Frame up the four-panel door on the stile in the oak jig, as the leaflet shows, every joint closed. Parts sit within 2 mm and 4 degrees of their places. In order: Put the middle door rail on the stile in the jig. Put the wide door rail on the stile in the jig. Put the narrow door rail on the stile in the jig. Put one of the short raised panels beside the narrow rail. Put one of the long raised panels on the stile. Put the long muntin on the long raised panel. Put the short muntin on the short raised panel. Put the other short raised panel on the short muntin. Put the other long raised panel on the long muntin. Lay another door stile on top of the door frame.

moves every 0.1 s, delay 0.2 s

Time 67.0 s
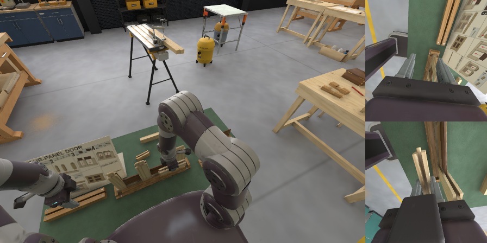C548 R488684333506600503462500593023e501563314 L395660290501600500459500591054e423546262

R477459507497499504500
R481466505498499503500
R485473504
R492485502
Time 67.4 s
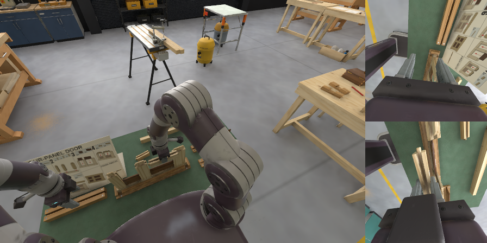C548 R478667336500600499460501592023e505553309 L395660290501600500459500591054e423546262

R498494500
hold
hold
R498502509499500501500
R495506517498500503500
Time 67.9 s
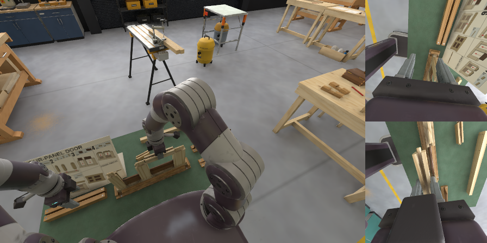C548 R475662337499600498460501592023e506550307 L395660290501600500459500591054e423546262

R494510517498500503500
R497513511499500503500
R499514504
R501513500
